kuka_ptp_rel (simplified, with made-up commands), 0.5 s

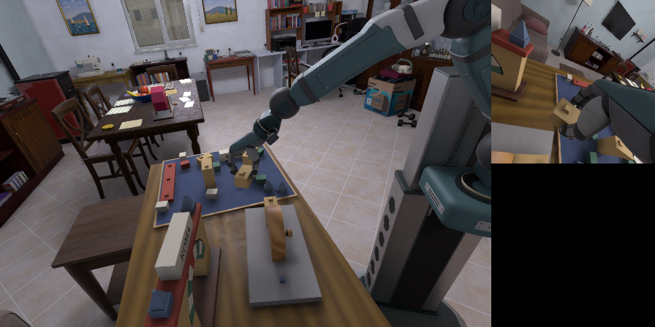R joints 90 27 98 18 10, 84 -617 192, 10 -2 -99, -13 -99 0, 35, tips 15 21 124, 21 70 125, 4 71 126. Torso joints 636. Base. Camera 639 -444 589, -81 -24 -53, -23 97 -9

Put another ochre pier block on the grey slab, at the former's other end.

PTP_REL {A1 -4.54, A2 -3.02, A3 3.23, A4 -0.20, A5 0.08}
GRIP(19.7)
SET_base({forward 0.0, left 0.0, turn_left -0.08})
